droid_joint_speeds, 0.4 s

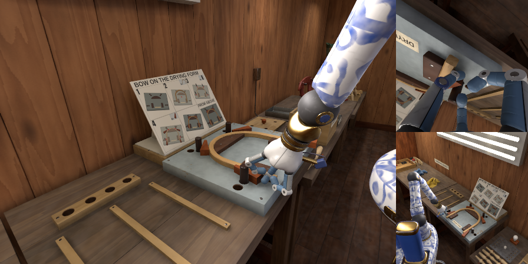R joints -19 34 -37 139 0 -5 -51, 401 -174 60, 21 -38 -90, 77 63 -9, 10, tips 0 -1 147, 16 10 108, -17 9 108. Torso joints 575. Base. Camera 647 295 414, -13 -92 -37, -98 17 -6

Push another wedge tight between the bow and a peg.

[-0.02, -0.35, -0.18, 0.24, -0.13, 0.07, -0.12, 0.93, 0.000, 0.006, -0.003, 0.000, 0.000, 0.000, 0.000, 0.000, 0.000, 0.000, 0.000, 0.000, 0.000]
